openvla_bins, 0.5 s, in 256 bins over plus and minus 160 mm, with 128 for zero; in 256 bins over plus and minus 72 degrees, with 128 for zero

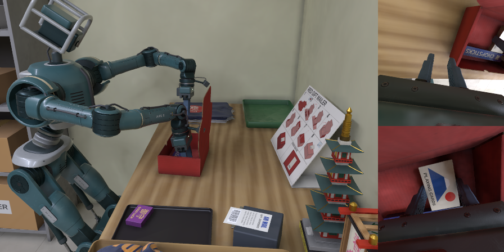R -2 142 1334, 21 93 30, -20 35 -92, 58. L -9 -58 1521, -1 98 21, -16 20 -97, 28. Base. Camera 617, -1 -94 -35

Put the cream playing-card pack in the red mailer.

128 128 128 128 128 128 161 128 128 128 128 128 128 65 128 128 128
